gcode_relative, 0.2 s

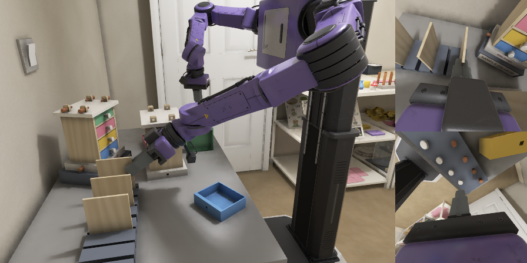R 365 -178 118, -8 -15 -98, 88 -48 0, 0. L 607 283 86, 82 2 -58, 2 -100 -1, 4. Base. Camera 520 936 428, -12 -92 -36, -99 14 -3

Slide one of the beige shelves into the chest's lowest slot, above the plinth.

T1 G91 G1 X0.0 Y0.0 Z0.0 A0.0 B0.0 C0.0 S0.1
T2 G91 G1 X-2.9 Y-0.6 Z22.4 A-3.8 B-1.9 C0.0 S0.3
